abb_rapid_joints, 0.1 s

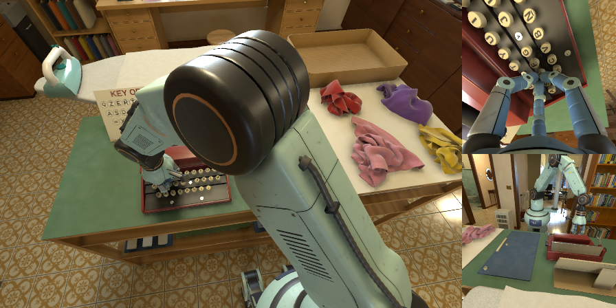R joints -45 35 99 -17 37 -62, 379 367 893, 12 0 -99, -50 86 -6, 5, tips 0 -10 146, 10 6 147, -9 5 147. Torso joints 277. Base. Head -8 56. Camera 43 200 1515, 55 -8 -83, -14 -99 0
MoveAbsJ [-44.9,35.1,99.2,-17.4,36.6,-62.2], vmax, fine, tool0;
g_MoveTo 5.4;
Set_thumb [0.0,-10.1,146.5];
Set_index [9.5,5.7,146.6];
Set_middle [-9.5,5.4,146.6];
Set_torso [277.2];
Set_base [0.0,0.0,0.0];
Set_head [-7.9,56.2];

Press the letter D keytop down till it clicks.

MoveAbsJ [-45.1,35.5,99.4,-19.2,35.9,-60.7], vmax, fine, tool0;
g_MoveTo 0.0;
Set_thumb [0.0,-5.1,146.5];
Set_index [5.7,3.3,146.7];
Set_middle [-5.6,4.0,146.7];
Set_base [0.2,0.1,0.0];
Set_head [-7.9,56.0];
